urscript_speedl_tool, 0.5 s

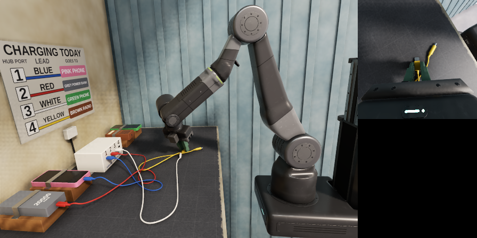R -3 355 836, 23 91 35, 83 0 -55, 15. Base. Camera 371, -2 26 97, 100 7 0

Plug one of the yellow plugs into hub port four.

speedl(in_tool([0.024, -0.002, -0.060, 0.15, 0.00, -0.33]), a=5)
rq_move(254)
set_base([0.000, 0.000, 0.000])
